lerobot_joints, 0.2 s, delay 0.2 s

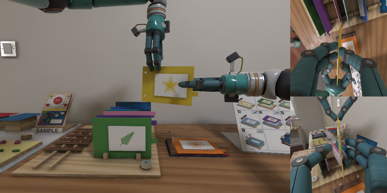R joints 89 5 -12 43 108 -74 11, 583 200 214, -21 98 0, 98 21 0, 26, tips 0 -22 145, 12 21 146, -12 21 147. L joints 124 71 -77 76 -73 105 47, 563 291 273, -4 -2 -100, 97 23 -4, 0, tips 0 7 145, 12 -7 146, -12 -6 146. Torso joints 399. Base. Head 36 4. Camera 172 53 212, 81 58 -8, 58 -81 0
{"right_j1.pos": 88.7, "right_j2.pos": 5.5, "right_j3.pos": -12.3, "right_j4.pos": 42.7, "right_j5.pos": 108.1, "right_j6.pos": -74.0, "right_j7.pos": 11.3, "right_grip.pos": 20, "right_thumb_x.pos": 0.0, "right_thumb_y.pos": -22.0, "right_thumb_z.pos": 145.4, "right_index_x.pos": 11.5, "right_index_y.pos": 20.7, "right_index_z.pos": 146.1, "right_middle_x.pos": -11.5, "right_middle_y.pos": 20.9, "right_middle_z.pos": 146.6, "left_j1.pos": 123.8, "left_j2.pos": 71.4, "left_j3.pos": -76.9, "left_j4.pos": 75.8, "left_j5.pos": -73.2, "left_j6.pos": 105.2, "left_j7.pos": 47.5, "left_grip.pos": 0, "left_thumb_x.pos": 0.0, "left_thumb_y.pos": 6.9, "left_thumb_z.pos": 144.9, "left_index_x.pos": 11.5, "left_index_y.pos": -6.8, "left_index_z.pos": 146.3, "left_middle_x.pos": -11.5, "left_middle_y.pos": -6.5, "left_middle_z.pos": 146.3, "t1.pos": 399.1, "forward.pos": 0.0, "left.pos": 0.0, "turn_left.pos": 0.0, "pan.pos": 35.5, "tilt.pos": 4.4}

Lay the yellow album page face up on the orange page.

{"right_j1.pos": 88.8, "right_j2.pos": 5.3, "right_j3.pos": -12.4, "right_j4.pos": 42.7, "right_j5.pos": 108.0, "right_j6.pos": -73.7, "right_j7.pos": 11.3, "right_grip.pos": 13, "right_thumb_x.pos": 0.0, "right_thumb_y.pos": -17.0, "right_thumb_z.pos": 145.4, "right_index_x.pos": 11.5, "right_index_y.pos": 16.7, "right_index_z.pos": 146.1, "right_middle_x.pos": -11.5, "right_middle_y.pos": 15.9, "right_middle_z.pos": 146.6, "left_j1.pos": 123.8, "left_j2.pos": 71.4, "left_j3.pos": -76.9, "left_j4.pos": 75.8, "left_j5.pos": -73.2, "left_j6.pos": 105.2, "left_j7.pos": 47.4, "left_grip.pos": 0, "left_thumb_x.pos": 0.0, "left_thumb_y.pos": -4.5, "left_thumb_z.pos": 139.4, "left_index_x.pos": 11.5, "left_index_y.pos": 1.8, "left_index_z.pos": 142.9, "left_middle_x.pos": -11.5, "left_middle_y.pos": 2.9, "left_middle_z.pos": 141.9, "t1.pos": 399.1, "forward.pos": 0.1, "left.pos": -0.2, "turn_left.pos": 0.0, "pan.pos": 35.5, "tilt.pos": 4.4}
